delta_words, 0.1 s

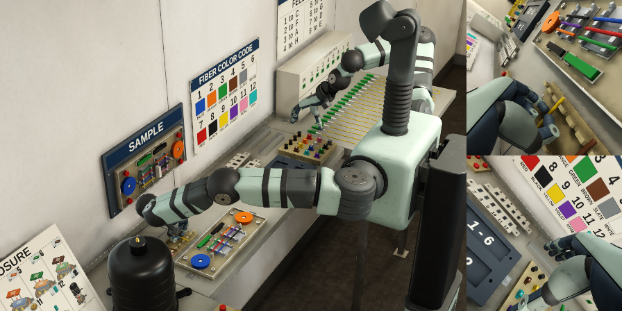R 217 1017 1863, 0 100 0, -85 0 52, 81, tips 13 -10 103, 18 89 104, 3 90 105, -11 90 102. L -183 1185 1494, 2 100 3, -53 3 -85, 0, tips 14 -31 91, 15 -48 92, 5 -36 62, -9 -34 55. Base. Camera 1194, -1 52 85, 100 2 0

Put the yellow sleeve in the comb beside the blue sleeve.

R right 0 L right 0t500498500i501504499m500500500r500500499 B500500500
